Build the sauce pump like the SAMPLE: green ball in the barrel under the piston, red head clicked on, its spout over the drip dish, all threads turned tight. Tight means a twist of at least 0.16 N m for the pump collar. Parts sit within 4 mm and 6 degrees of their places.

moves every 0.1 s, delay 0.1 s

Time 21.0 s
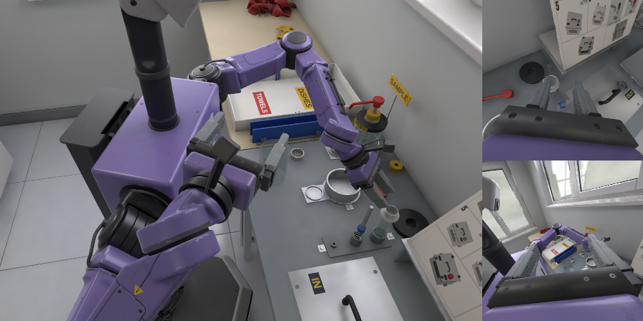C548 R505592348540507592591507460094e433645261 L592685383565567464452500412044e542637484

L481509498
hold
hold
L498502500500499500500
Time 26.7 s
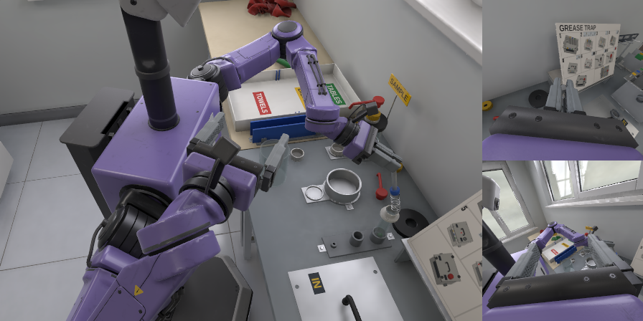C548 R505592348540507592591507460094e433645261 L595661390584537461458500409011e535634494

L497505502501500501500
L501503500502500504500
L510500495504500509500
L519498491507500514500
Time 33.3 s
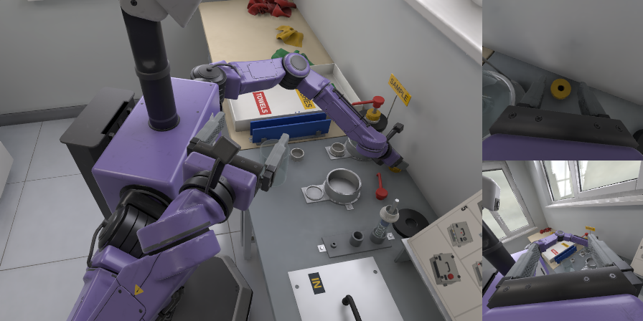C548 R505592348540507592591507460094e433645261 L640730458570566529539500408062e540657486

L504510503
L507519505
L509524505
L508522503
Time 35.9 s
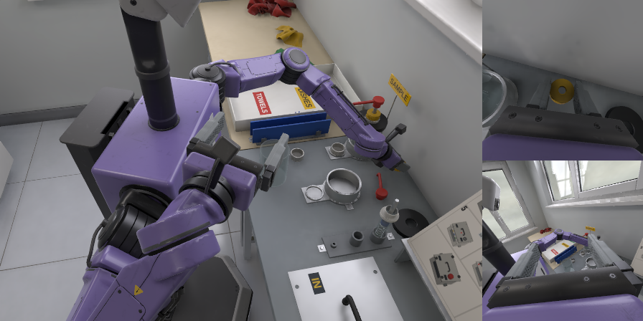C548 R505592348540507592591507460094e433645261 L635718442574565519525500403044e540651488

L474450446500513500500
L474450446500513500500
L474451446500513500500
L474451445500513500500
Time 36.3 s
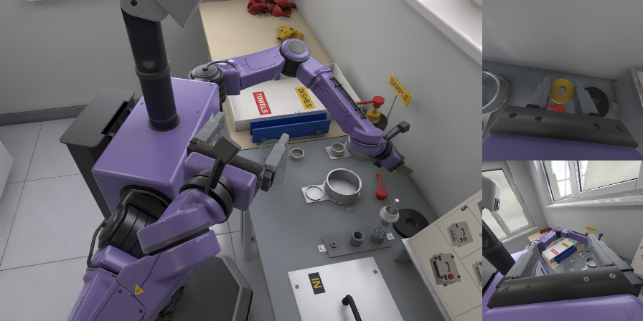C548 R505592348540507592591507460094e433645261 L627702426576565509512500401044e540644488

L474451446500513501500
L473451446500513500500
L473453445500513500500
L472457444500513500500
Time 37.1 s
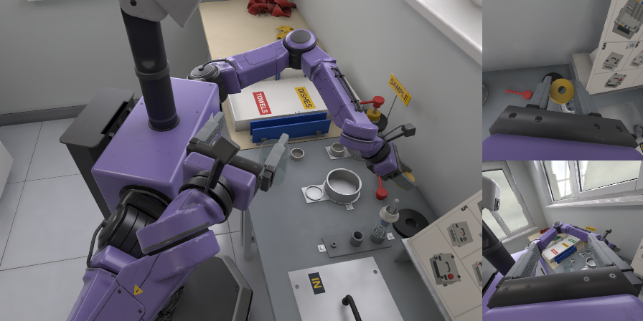C548 R505592348540507592591507460094e433645261 L610681391575565487483500402044e544634477

L489515478
hold
hold
L499501499499501500500
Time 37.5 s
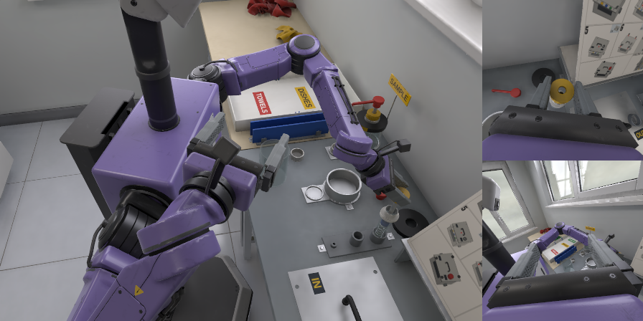C548 R505592348540507592591507460094e433645261 L607685385574565483478500402044e545635475

hold
hold
hold
L500509500e501507500
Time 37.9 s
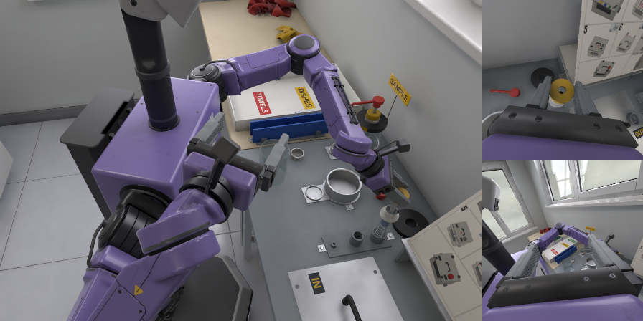C548 R505592348540507592591507460094e433645261 L607685385574565482477499403044e545635475

L500517499e502511498
L500523499
L500524500
L500526500
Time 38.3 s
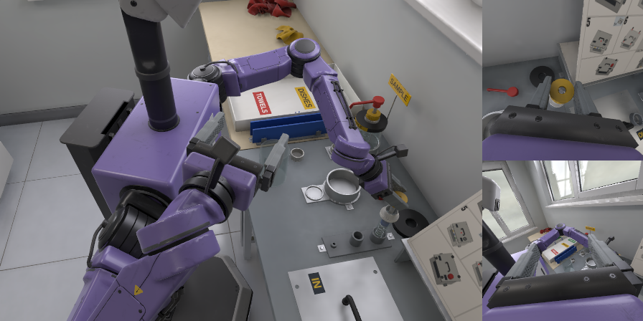C548 R505592348540507592591507460094e433645261 L607690385574565482477499403044e546639474

L500528501
L500526500
L500522500
L500514500
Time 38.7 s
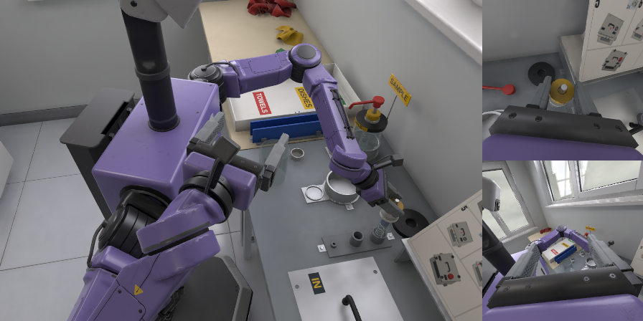C548 R505592348540507592591507460094e433645261 L607699385574565482477499403044e546642474

hold
hold
hold
hold
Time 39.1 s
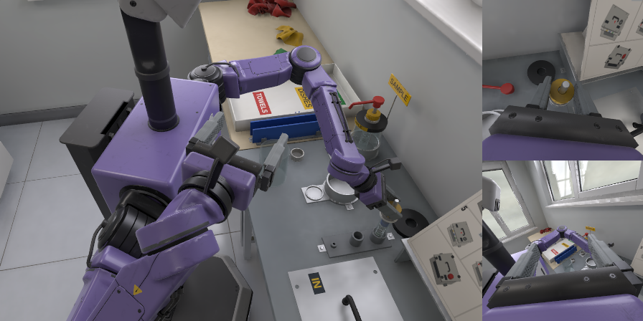C548 R505592348540507592591507460094e433645261 L607700385574565482477500403044e547643473

hold
L501501500500500501512
L501500500
hold
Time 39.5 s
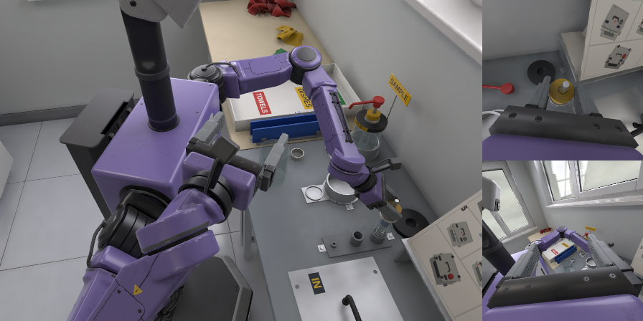C548 R505592348540507592591507460094e433645261 L607700385574565482477500403056e547643473

hold
hold
hold
hold
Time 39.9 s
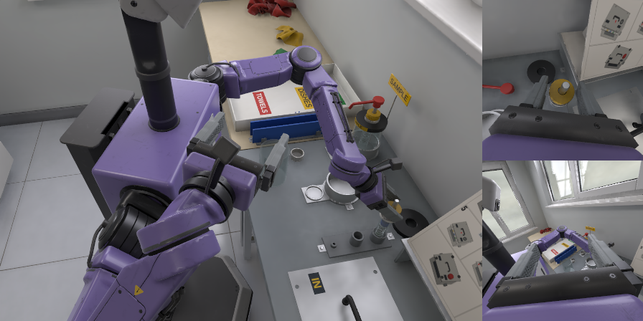C548 R505592348540507592591507460094e433645261 L607700385574565482477500403056e547643473

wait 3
R512500505500502500462 L496488501
R523500508499503500500 L493478502
R524500509 L493477502
R516500506
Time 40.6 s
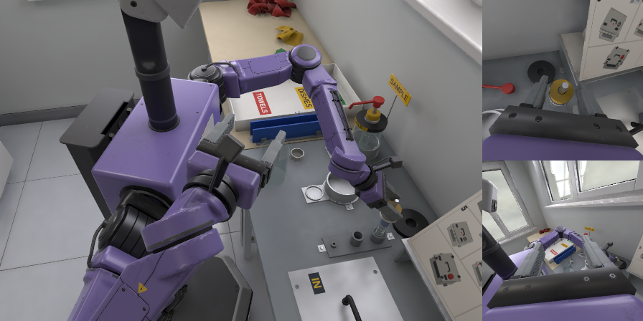C548 R509592349541507591591507458056e436642261 L606696385574565482477499403056e546641475

hold
hold
R507501502500501500500 L500499500500499501504
R526502509499504500500e519487498 L499497501501498507500
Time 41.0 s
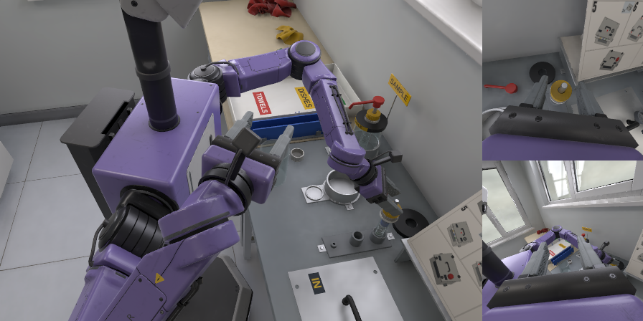C548 R511592350542508590590507457056e437641261 L605694385573565482477499403058e546640475

R548505517498507501500e535480498 L498495502503496514500
R564511523497509501500 L497494502504495520500
R571518525497510501500 L497494501504495523500
R569527523497511500500 L497496501504494525500
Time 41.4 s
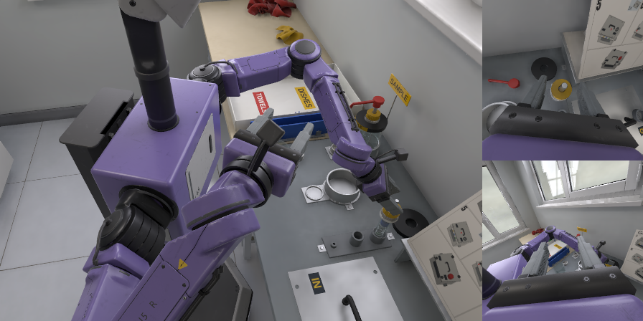C548 R525594355548510587587506451056e449634261 L605693386564576487481499402060e546637472

R565536522497511500500 L497496500504495525500
R558545520497512501500 L497498500504494525500
R552553518497512501500 L498501499503495525500
R546560516497512502500 L500504499503494525500
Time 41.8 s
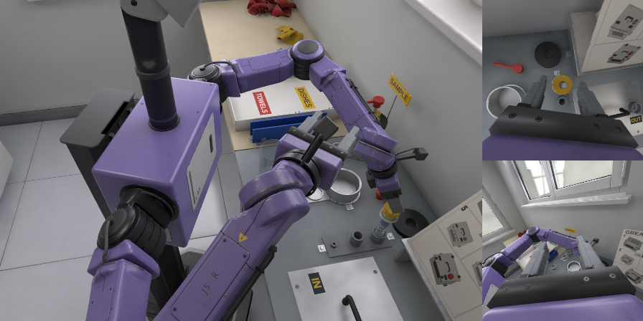C548 R546605362557514581581505441056e461629263 L604692386542590494488499401060e548635465

R540565513498511501500 L501506499502494525500
R533565511498510501500 L501506499502495523500
R528564509498509501500 L501506499502495521500
R525564509497508502500 L501505499501496518500
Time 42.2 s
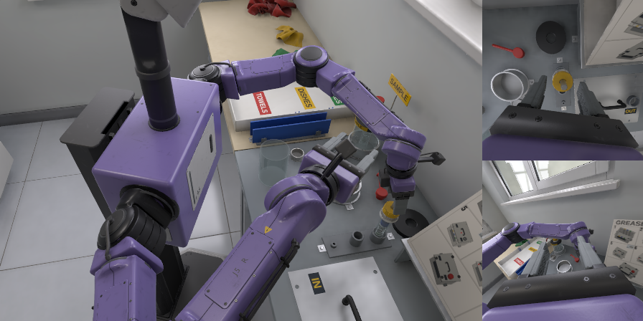C548 R559625366566516573573505432056e467626265 L604694386517599498494499400060e549635456

R525565509497508502500 L501504499501496515500
R526567510497509502500 L501503499501498510500
R528568510498509501500
R529569509498510501500
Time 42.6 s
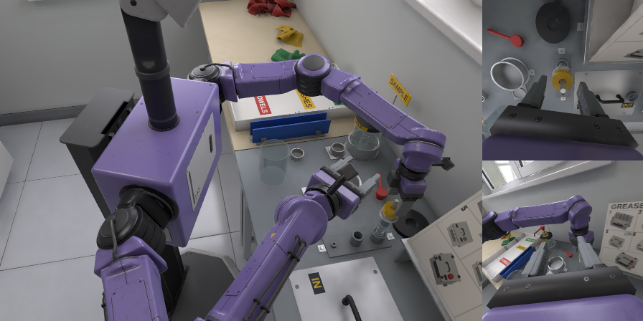C548 R567645370572521566567504426056e478635266 L605695385501600500498500400060e549637449

R529570509498510500500
R528571510498510501500 L499499501500499500500
R529571510497510501500
R529571510497510501500 L500500500
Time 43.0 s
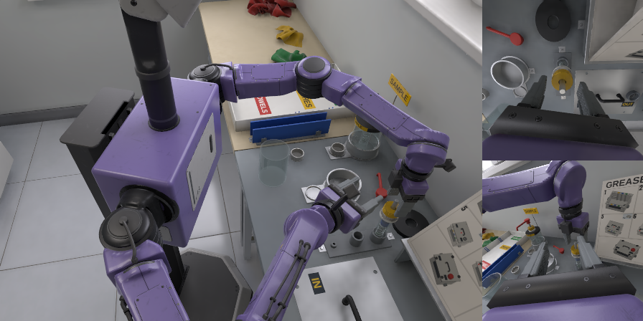C548 R576667373578523558559504419056e488651271 L604695385500600500498500400060e549637449

R529572510497510501500 L500500500
R529572510497510501500
R528572509497510501500
R528571511497510502500
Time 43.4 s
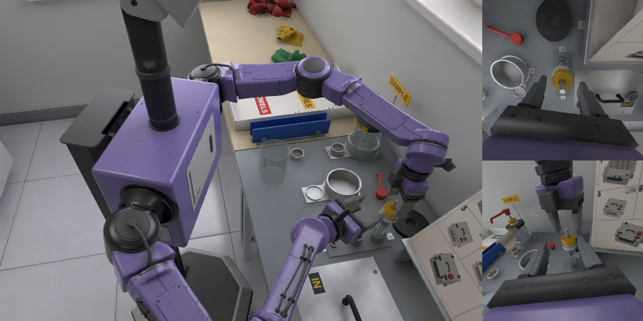C548 R585690376583525549550502414056e496666280 L604695385500600500498500400060e549637449

R529570514497509502500
R528562516497508502500
R528552517498507501500
R528537516
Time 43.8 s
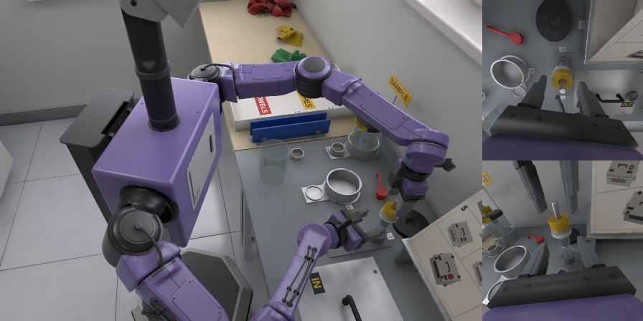C548 R594711380587528540542501409056e501678292 L604695385500600500498500400060e549637449

R530525515
R531515513499501500500
R530511512
R523507509
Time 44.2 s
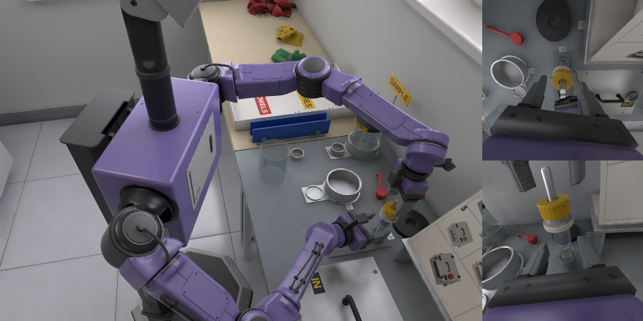C548 R603719385588529538539501408056e505682302 L604695385500600500498500400060e549637449

R515503505
hold
R502499500499500500487
hold
